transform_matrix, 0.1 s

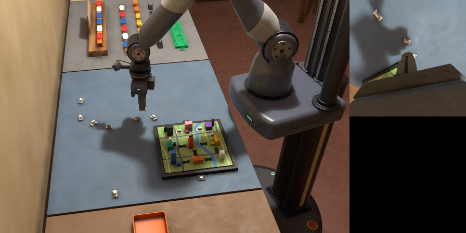R 476 -119 922, 0 0 -100, -45 -89 0, 5. Base. Camera 753 916 1768, -27 -71 -64, -93 36 -1
matrix: 0.895 -0.447 0.004 0.476 -0.447 -0.895 0.002 -0.119 0.003 -0.004 -1.000 0.922; gripper: 0.005
base: 0.000 0.000 0.000

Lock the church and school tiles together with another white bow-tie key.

matrix: 0.917 -0.400 0.001 0.443 -0.400 -0.917 0.003 -0.074 -0.001 -0.003 -1.000 0.937; gripper: 0.000
